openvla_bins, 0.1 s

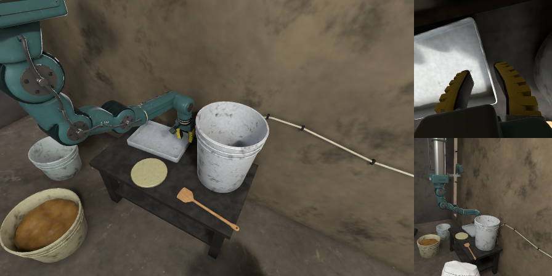R -110 1 1066, -6 63 78, 92 33 -20, 38. Base. Camera 829, 10 -72 -69

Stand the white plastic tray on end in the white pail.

128 132 132 128 128 128 102 128 128 128
